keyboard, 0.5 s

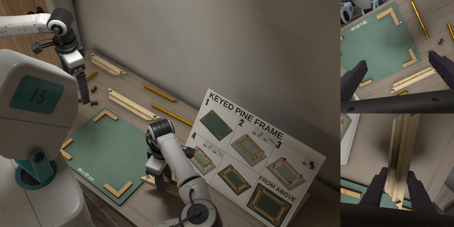R -29 1143 708, 2 100 -1, -45 0 -89, 41. L -315 952 953, 0 100 0, -54 0 84, 128. Base. Camera 2071, -1 75 66, 100 1 0

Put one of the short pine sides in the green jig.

R> a61 w38 q39 l1 x10
